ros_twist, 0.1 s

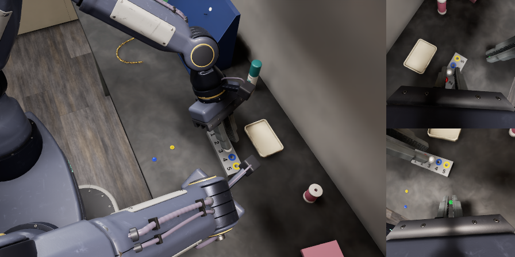R 442 -177 35, 28 33 -90, 41 -89 -20, 9. L 523 -84 53, 16 -48 -86, -92 -39 4, 17. Camera 276 -380 721, 24 45 -86, 91 -41 4

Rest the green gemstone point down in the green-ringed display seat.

right_twist: {linear: {x: 0.039, y: 0.042, z: 0.087}, angular: {x: 0.78, y: 0.43, z: -0.20}}
right_gripper: {position: 0.006}
left_twist: {linear: {x: -0.021, y: 0.052, z: 0.089}, angular: {x: -0.70, y: -0.08, z: 0.15}}
left_gripper: {position: 0.017}
